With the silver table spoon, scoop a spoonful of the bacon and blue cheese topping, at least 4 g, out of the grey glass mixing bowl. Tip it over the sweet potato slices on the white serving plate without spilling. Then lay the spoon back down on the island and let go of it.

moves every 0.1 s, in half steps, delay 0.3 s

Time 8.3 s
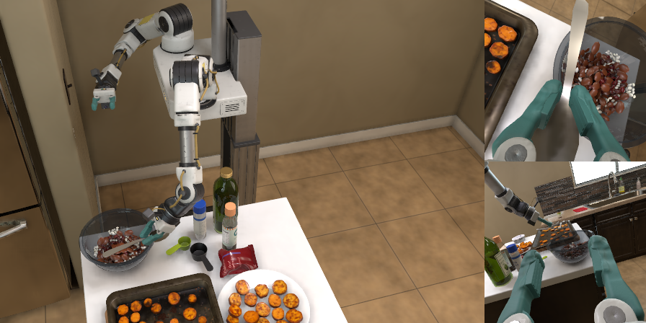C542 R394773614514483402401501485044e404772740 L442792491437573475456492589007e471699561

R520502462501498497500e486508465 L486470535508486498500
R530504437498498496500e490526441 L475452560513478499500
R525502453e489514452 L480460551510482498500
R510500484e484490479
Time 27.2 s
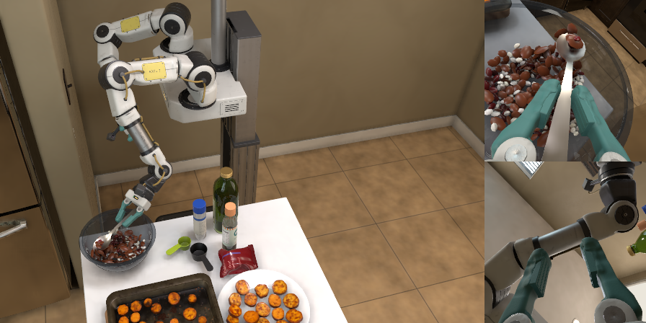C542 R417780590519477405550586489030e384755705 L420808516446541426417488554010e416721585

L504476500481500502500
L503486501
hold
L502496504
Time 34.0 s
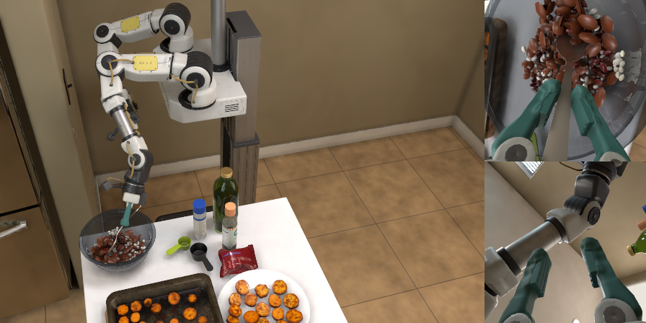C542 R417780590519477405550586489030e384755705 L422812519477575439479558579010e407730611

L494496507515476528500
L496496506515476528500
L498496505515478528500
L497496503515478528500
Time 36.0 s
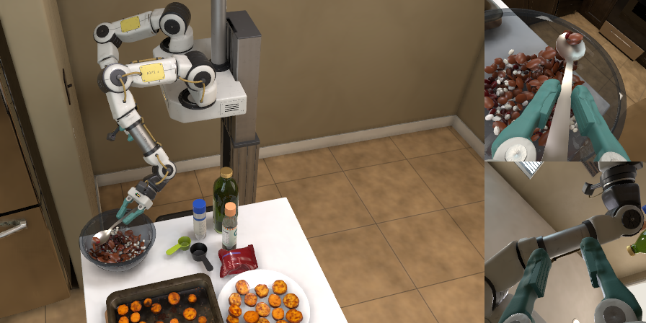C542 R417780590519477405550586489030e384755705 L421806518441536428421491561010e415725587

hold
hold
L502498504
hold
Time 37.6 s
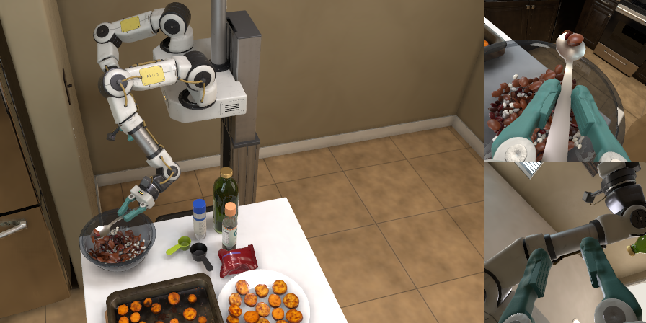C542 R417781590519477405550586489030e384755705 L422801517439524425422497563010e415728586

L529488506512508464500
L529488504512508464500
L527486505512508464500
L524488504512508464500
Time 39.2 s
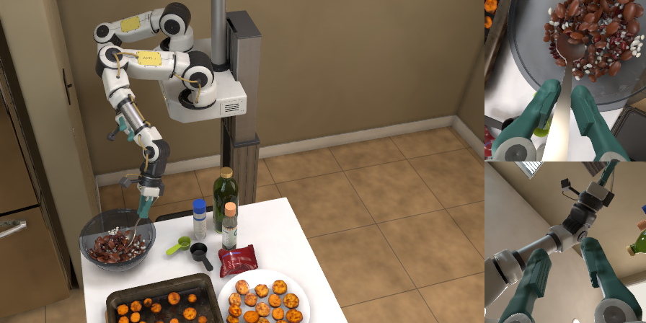C542 R417780590519477405550586489030e384755705 L437801517480587455459535584010e411719600

L495522504501506493500
L492510515502512486500
L489498523502516481500
L484492527501518479500
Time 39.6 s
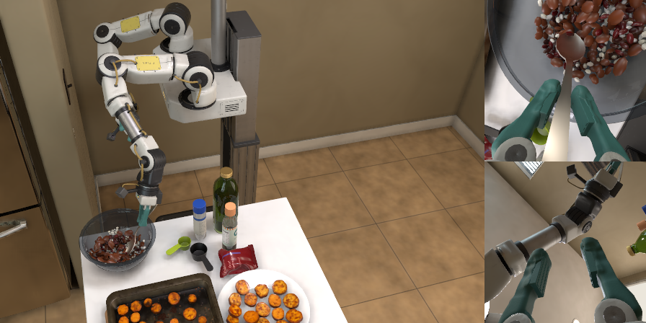C542 R417780590519477405550586489030e384755705 L436808516483589457464535586010e410724598

L480492529501516484500
L475494527502510490500
L472496526
L471496522501496502500
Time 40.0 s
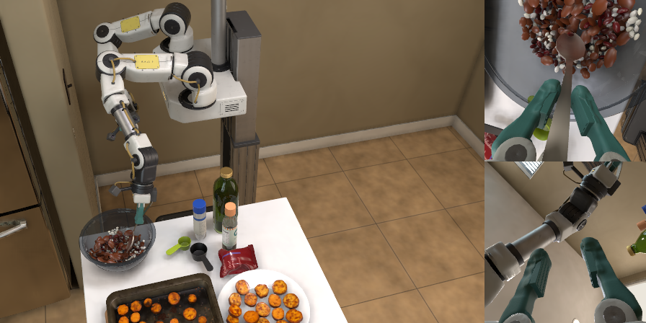C542 R417780590519477405550586489030e384755705 L433808520490591459478538590010e409725603

L471498518503490507500
L473500513505482515500
L476500509505474520500
L478500506505470524500
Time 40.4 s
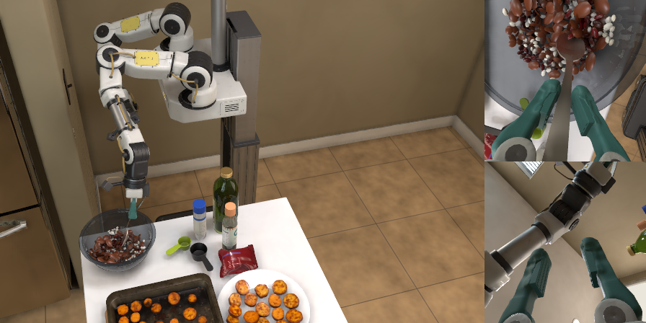C542 R417780590519477405550586489030e384755705 L427808524491591460480537590010e408724609

L481500502506472526500
L485502500504472527500
L487502501504472527500
L489502501503474530500
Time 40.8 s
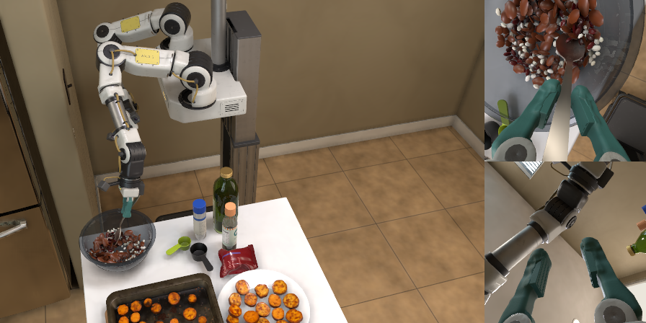C542 R417780590519477405550586489030e384755705 L422809526485591461459530586010e408721610

L491502500501474530500
L493504499500476533500
L495506498500478533500
L497506495500478533500
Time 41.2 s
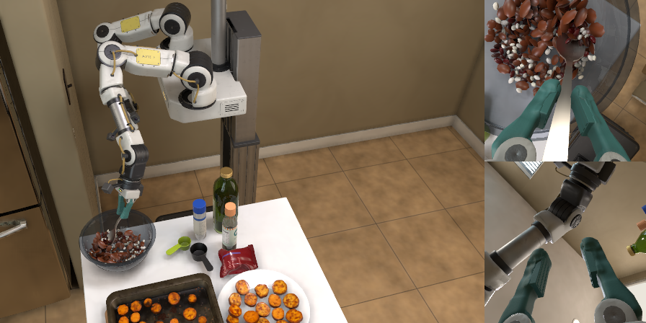C542 R417780590519477405550586489030e384755705 L419809525475588460439518577010e409718606

L497504493500478533500
L497504493503480534500
L498502490503482534500
L499502487500484533500
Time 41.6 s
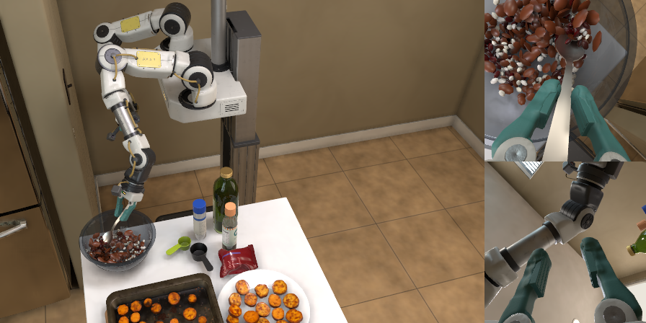C542 R417780590519477405550586489030e384755705 L418811524462580454423500564010e410719601

L501500482495486533500
L503498479489490529500
L505496478483496521500
L505492482476502511500
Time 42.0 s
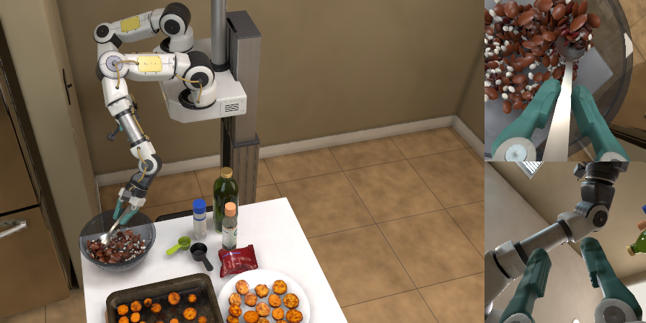C542 R417780590519477405550586489030e384755705 L417812521451572450419484556010e411721597

L504486489473506504500
L506480499470506503500
L507476506469504505500
L508474507469504510500
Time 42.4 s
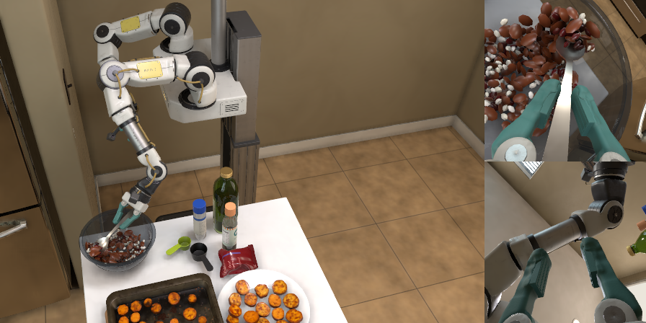C542 R417780590519477405550586489030e384755705 L418811517444558441420481557010e412726592

L510472507467502511500
L510470507468502513500e499516498
L508470507468502513500
L507476506474500510500
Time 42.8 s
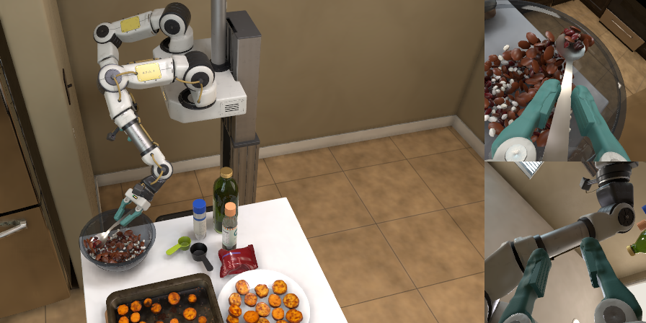C542 R417780590519477405550586489030e384755705 L419807517440543432422490562010e411731594

L504482505482500508500
hold
L502494504496500502500
L501498502498500501500
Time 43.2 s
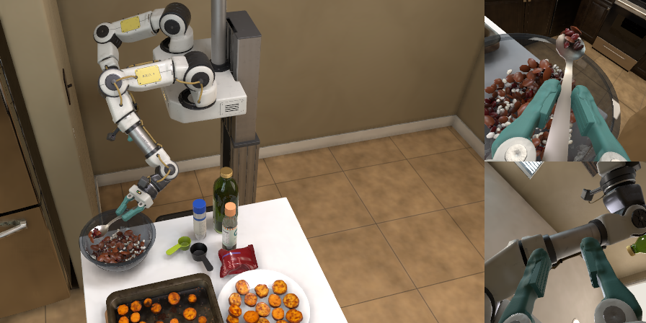C542 R417780590519477405550586489030e384755705 L420802518437525426423497564010e410734594

hold
hold
hold
L502496504
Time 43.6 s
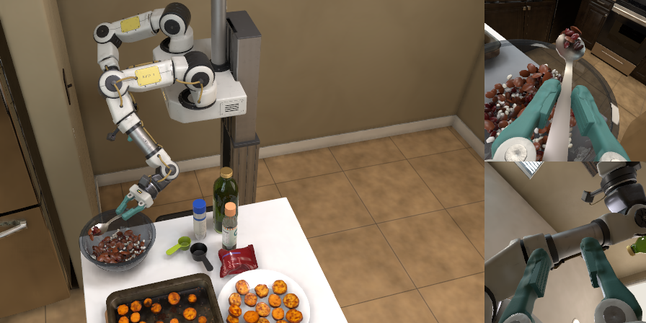C542 R417780590519477405550586489030e384755705 L420801518437521425423498564010e410735594

hold
L503498503501500497500
L510500502503502492500
L518500501508504483500
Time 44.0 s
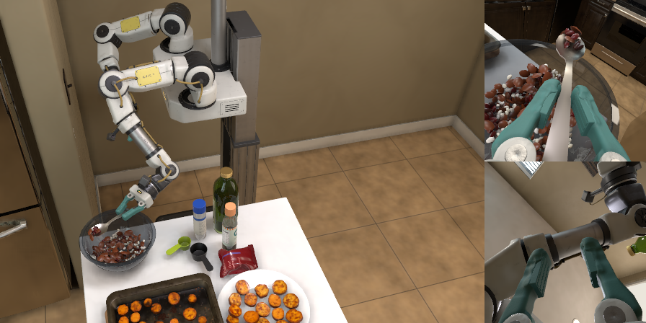C542 R417780590519477405550586489030e384755705 L420801518437521425423498564010e411735594

L524502500512504473500
L529502500513504467500
L530504499514506465500
L530504497514506465500
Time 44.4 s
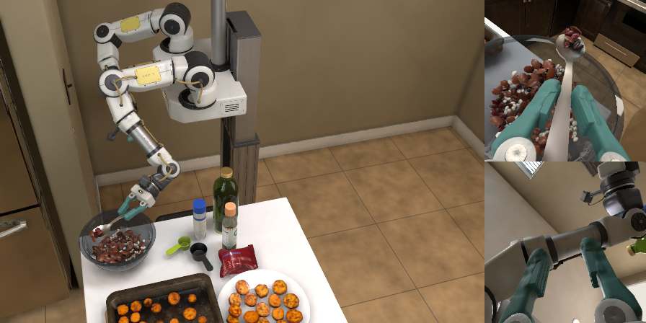C542 R417780590519477405550586489030e384755705 L422802518438529428425501566010e410735594

L527504496514506465500
L525504497514504465500
L525506497514504465500e499492507
L522506496514506465500e498488505
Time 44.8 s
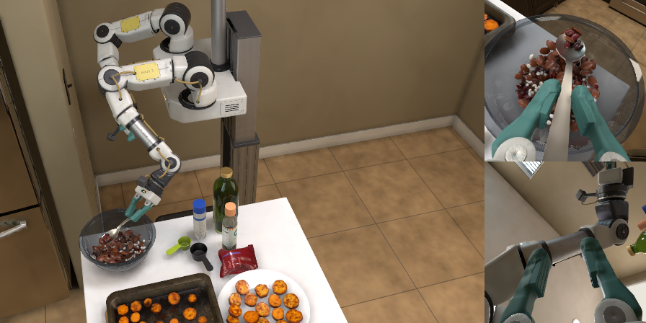C542 R417780590519477405550586489030e384755705 L429803517446554435430514570010e409733597

L520506495514506465500
L517510494513504467500
L513516494510504473500
L506520495506502484500
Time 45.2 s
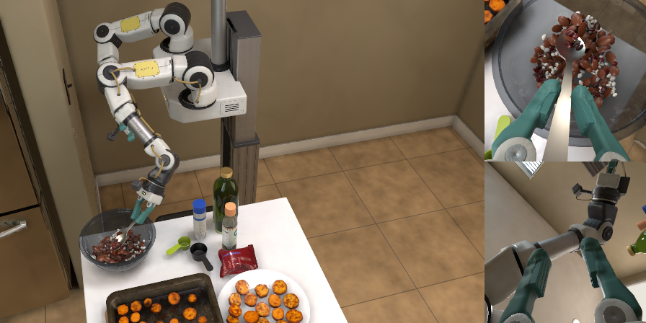C542 R417780590519477405550586489030e384755705 L433805516458570443436522574010e409732598

L500524496
L494526496499500498500
L493524494496502500500
L489518494493502503500
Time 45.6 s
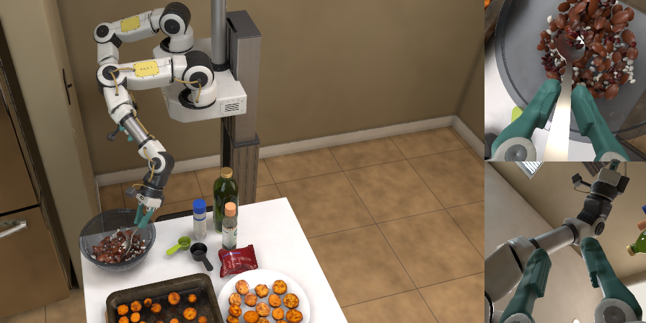C542 R417781590519477405550586489030e384755705 L434809514468580448441526577010e409733599

L484510494489502505500
L478504495486502509500
L474500497488500512500
L476498500492496517500
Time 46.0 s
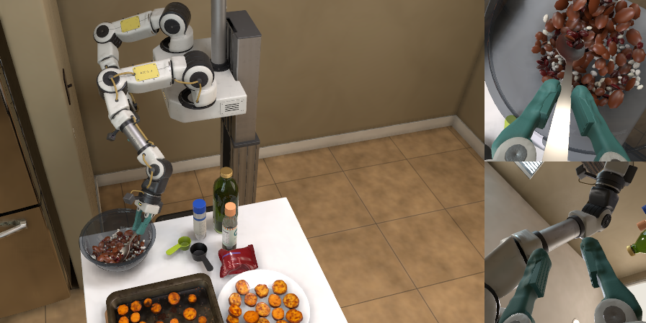C542 R417780590519477405550586489030e384755705 L432814513467578446442528576010e409737598

L477496502497492521500
L477494502501488526500
L478492504506486528500
L478488506511486533500
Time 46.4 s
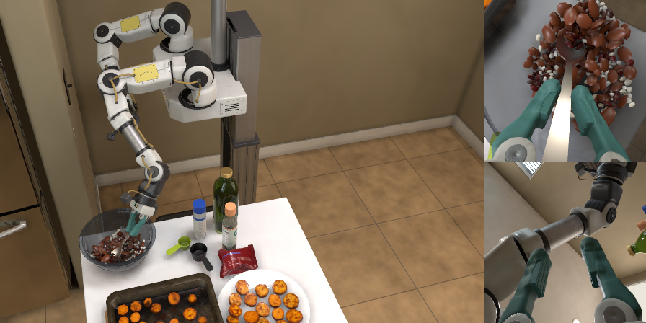C542 R417780590519477405550586489030e384755705 L427814512462571441438528573010e409739599

L481486507512486534500
L485484507509486533500
L489484510504490531500
L493480510495494527500
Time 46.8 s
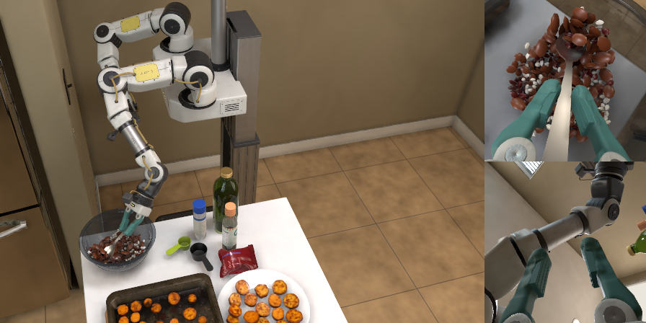C542 R417780590519477405550586489030e384755705 L423813512454565440427511568010e409736597

L501478511486498522500
L505474511480500518500
L507474510474500516500
L506472508473500517500
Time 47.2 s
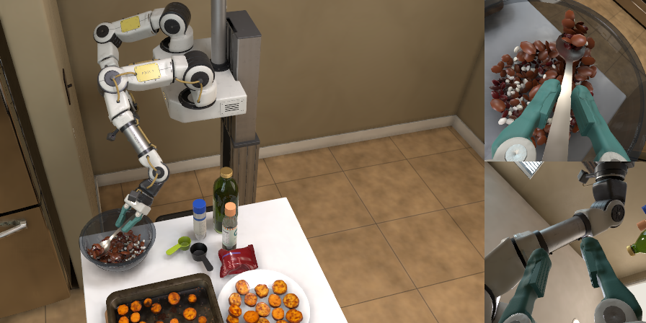C542 R417780590519477405550586489030e384755705 L420810513445555437422495563010e410733595

L506470508472500520500
L507472506473500517500
L506478504478500515500
L503486503486502509500
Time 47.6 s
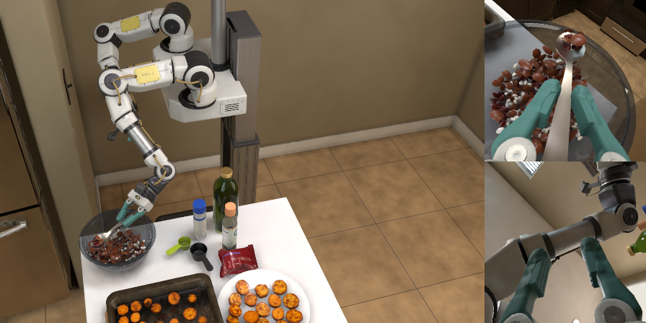C542 R417780590519477405550586489030e384755705 L421805515440537429423497564010e410736595

hold
L502496504498500501500
hold
hold
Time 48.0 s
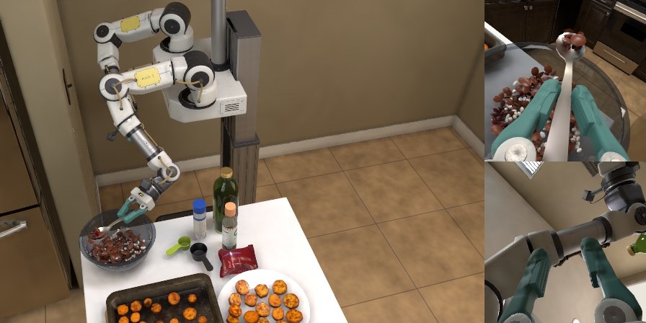C542 R417780590519477405550586489030e384755705 L422801515437522425423499564010e410739595

hold
hold
hold
L503498501
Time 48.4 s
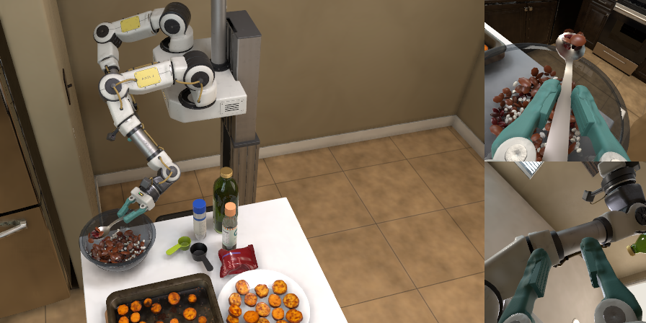C542 R417780590519477405550586489030e384755705 L422801515437522425423499564010e410739595

L509500500500498500500
L517500499500496500500
L529502495500490500500e505498487
L542502491499486498500e507496481
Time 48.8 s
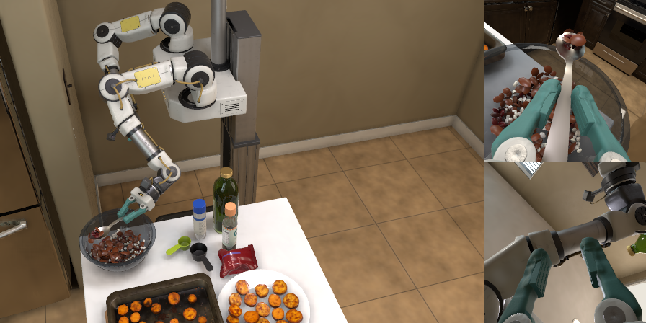C542 R417780590519477405550586489030e384755705 L422801515437522425423499564010e410739594

L555500485499480498500e507496481
L565494479500476500500
L571484473502470499500
L575474467502466499500
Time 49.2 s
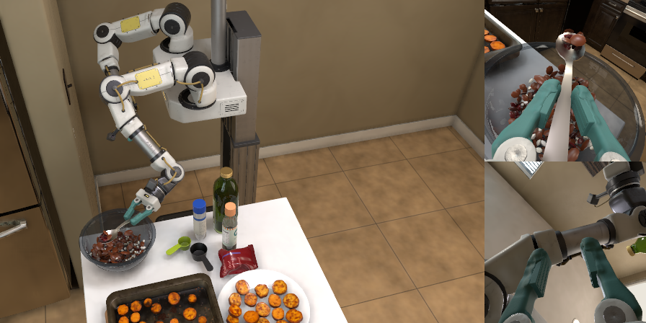C542 R417780590519477405550586489030e384755705 L429802513443522421419500558010e411739592

L575466463499464498500
L574460459498462501500
L573456457500460500500
L574456455500460500500e515460480
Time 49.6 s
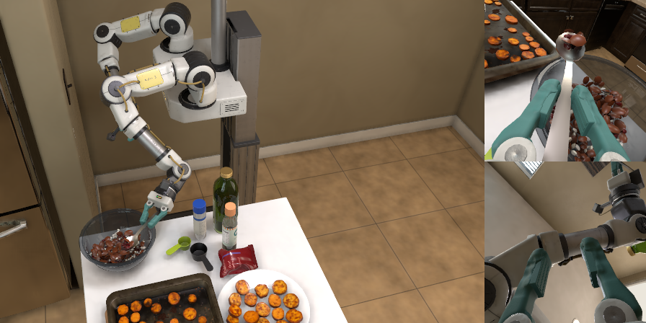C542 R417780590519477405550586489030e384755705 L443799507461524411408499540010e413737588

L573456453500460500500e517458479
L572456451500460500500
L569456450500462500500
L571456449497462499500
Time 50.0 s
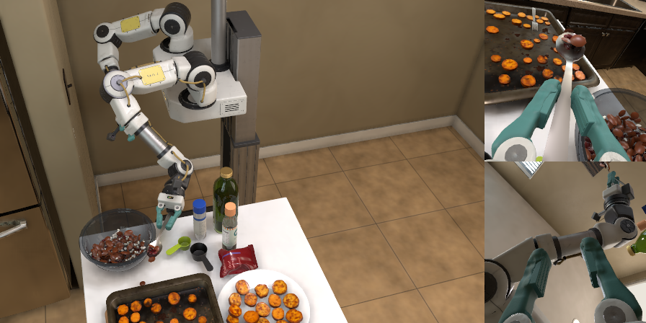C542 R417781590519477405550586489030e384755705 L457791498486523404401500515010e415730584

L571460449497462499500
L571466449500462500500
L569480455501462502500
L566498463501464502500
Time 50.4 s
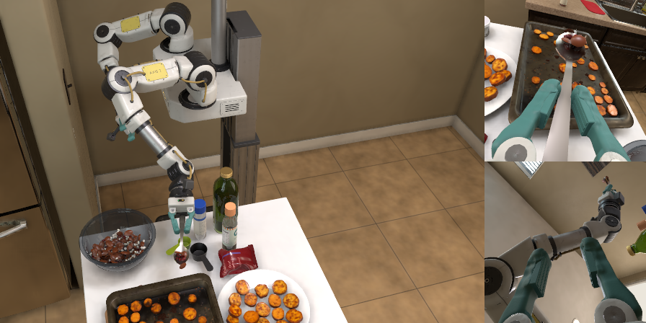C542 R417780590519477405550586489030e384755705 L472783487512523403401500488010e419724580

L566520471502464499500
L565540479503466501500e513566476
Re499498498 L565554483503468501500e517580479
L565560488503468503500e519594484
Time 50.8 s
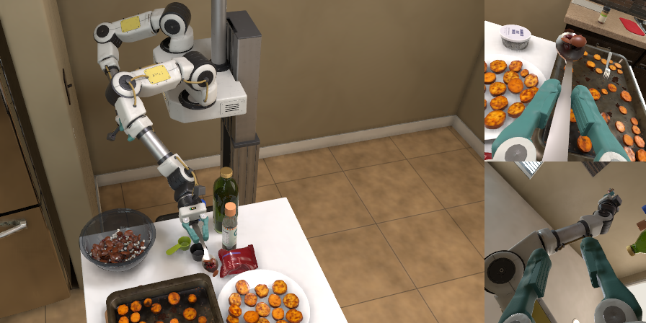C542 R417780590519477405550586489030e384755705 L486781478535524410407499463010e423726575

L561562489503470503500e523610494
L557560489503472507500
L546556490504478514500
L534548493507482519500
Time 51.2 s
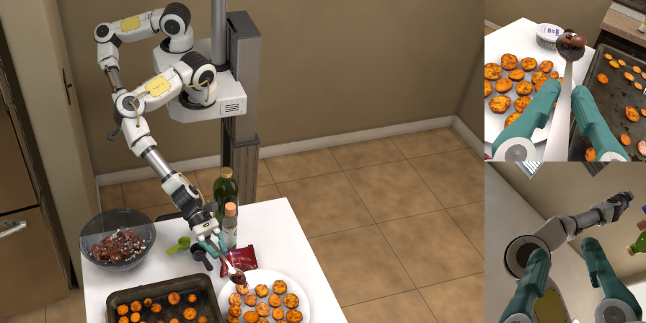C542 R417781590519477405550586489030e384755705 L499793474555527421418499443010e426741571

L524536495507486525500
L516526497506490532500
L508520498506492537500
L505514497505494540500
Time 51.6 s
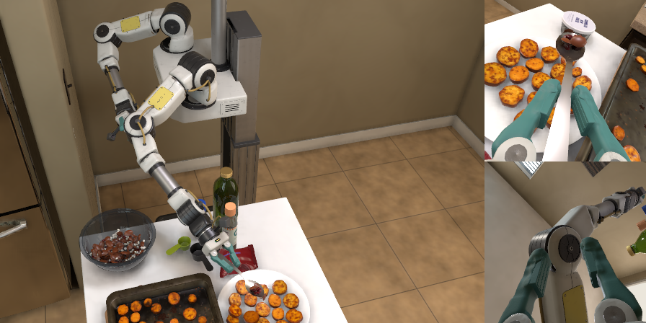C542 R417780590519477405550586489030e384755705 L508803472563535431428494431010e433757569

L505510497502494539500
L505504497498492538500
L504502500493488536500
L504498500490484536500
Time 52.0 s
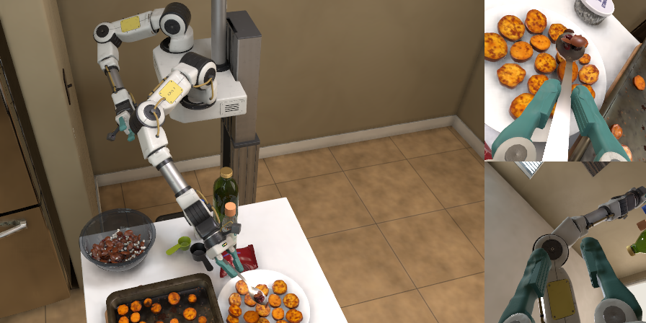C542 R417781590519477405550586489030e384755705 L510808471556553436436480426010e441740559

L504494500487482535500
L504492500487482533500
L504492500487480533500
L505492502487480533500
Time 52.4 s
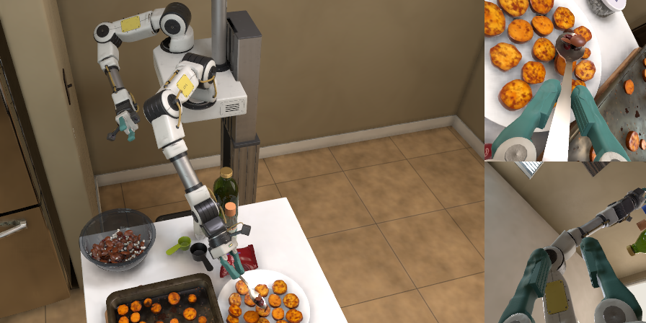C542 R417780590519477405550586489030e384755705 L510809470547562438450461423010e454726554

L507492501484480532500
L508494503484480532500
L508494503485480534500e567476502
L507494501485482534500
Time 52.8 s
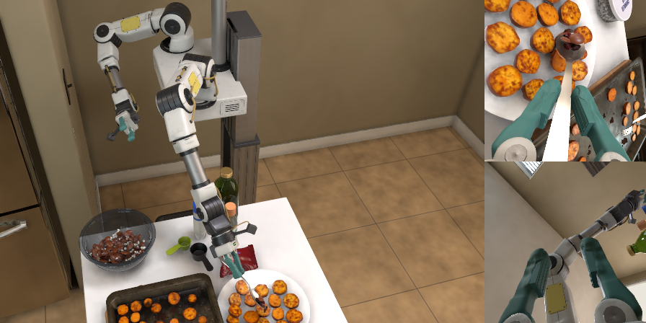C542 R417780590519477405550586489030e384755705 L511808470541566438472444422010e463719553

L509492500486482531500
L508494503486482531500
L506494504487484528500
L506494504489486523500
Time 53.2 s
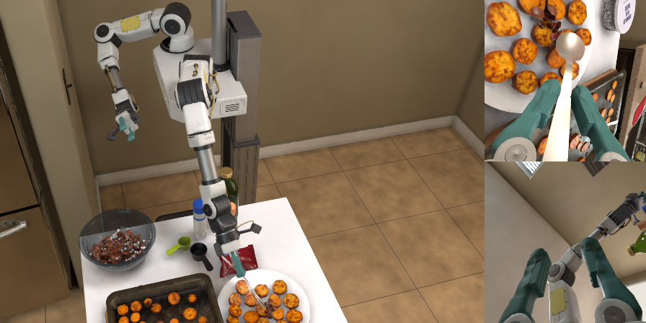C542 R417780590519477405550586489030e384755705 L512807470535568436496432427010e475714554

L506494504492490517500
L503496503496494511500
L502498504498496505500
hold
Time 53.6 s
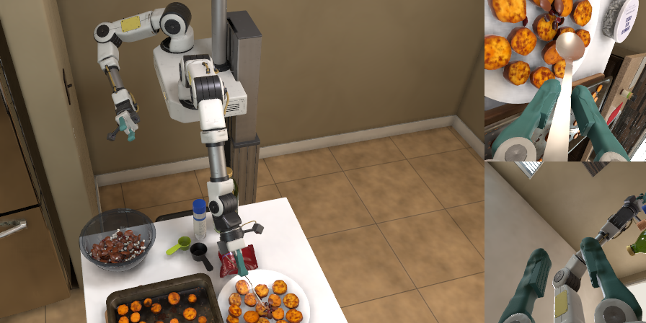C542 R417780590519477405550586489030e384755705 L513806470530568433517427433010e485712556

hold
hold
L509494505500504496500
L516490506502508490500
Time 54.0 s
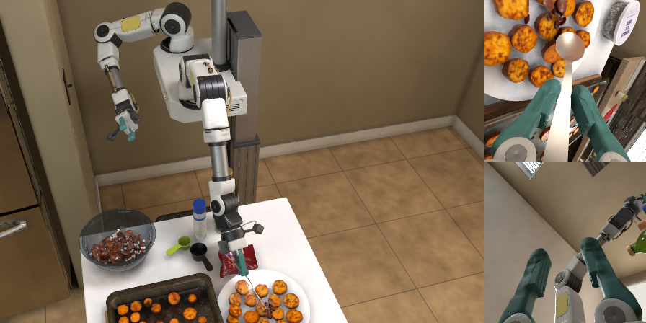C542 R417780590519477405550586489030e384755705 L514806470529568433521427435010e487712556

L527484510503514483500
L535480514504518476500
L543478517504522471500
L546476518505524469500
L545476517505524469500e524488513
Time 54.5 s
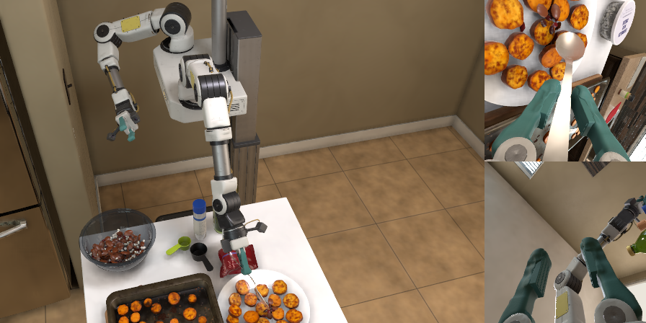C542 R417780590519477405550586489030e384755705 L516805471530568433513427433010e488711557

L545474517505524469500e526488514
L545474517505524469500e524490513
L545474517505524469500e521490512
L545474517505524469500e521492512
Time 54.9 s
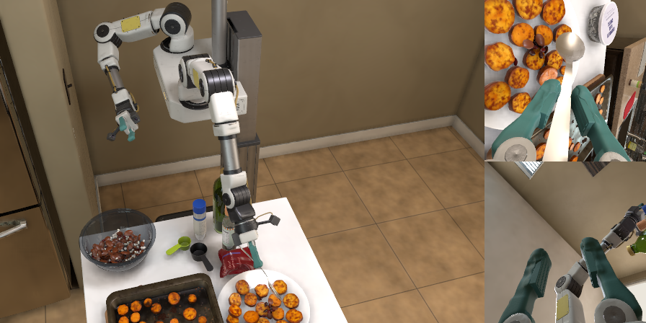C542 R417780590519477405550586489030e384755705 L525801474533564430487430430010e493708559

L546478518505522469500e524494513
L547488520505522469500e525500511
L549498524505524469500
L552512531505524469500
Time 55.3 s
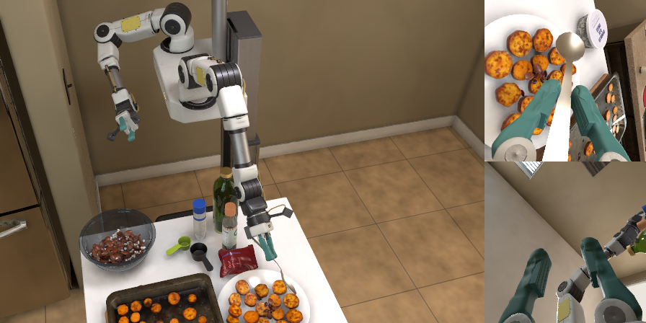C542 R417780590519477405550586489030e384755705 L534796477534559427460439432010e497705562

L552524535505524469500
L553530537505524469500
L553532539505524469500
L553532539505522469500e520536495
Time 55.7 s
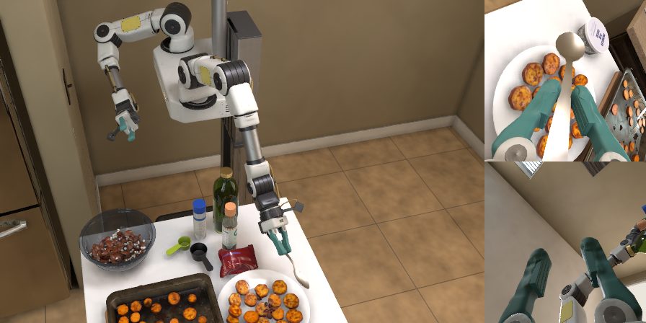C542 R417780590519477405550586489030e384755705 L544796481535555424437453438010e503706565

L553534539505522469500
L545538534504522471500
L538544529503520474500e507554486
L524552519502518477500
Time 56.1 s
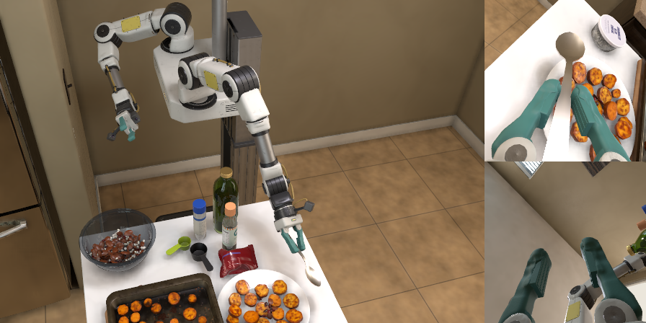C542 R417780590519477405550586489030e384755705 L555803489533551421419472448010e509712565

L510558508503514479500
L503562505503510483500
L499560503502508486500
L499550503500506491500
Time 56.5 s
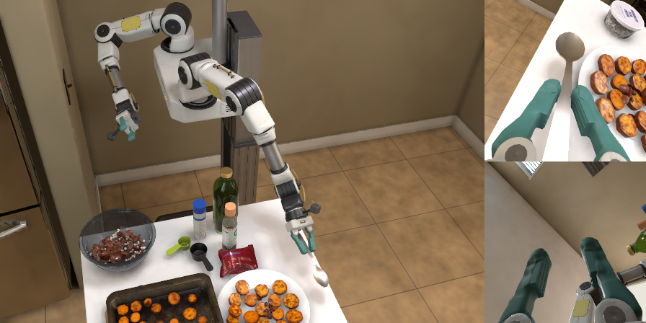C542 R417780591519477405550586489030e384755705 L562812494530548417409489461010e511722563

L499538503500504496500e490548493
L499530503
L498526501
L498522501
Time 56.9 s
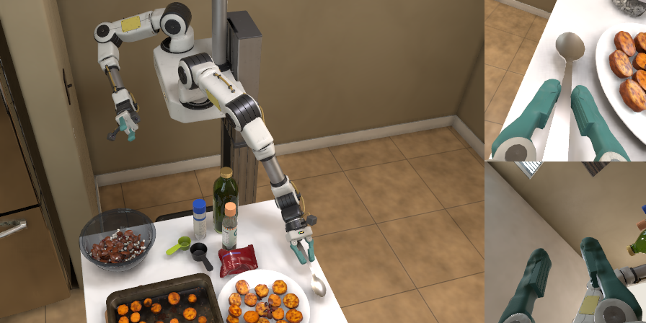C542 R417780590519477405550586489030e384755705 L563824494529546416406499467010e511735561

L499520503
L500516504
L501510502
hold
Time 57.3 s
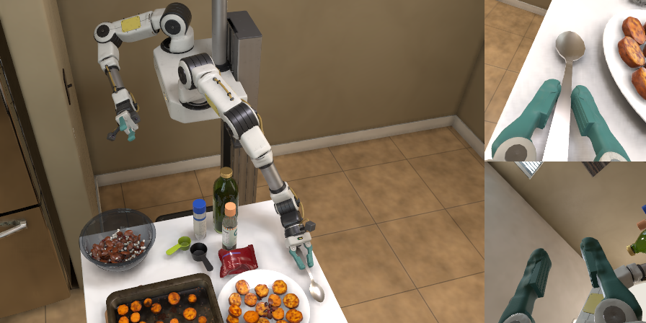C542 R417780590519477405550586489030e384755705 L563830494529546416406500467010e510741561

hold
hold
hold
hold
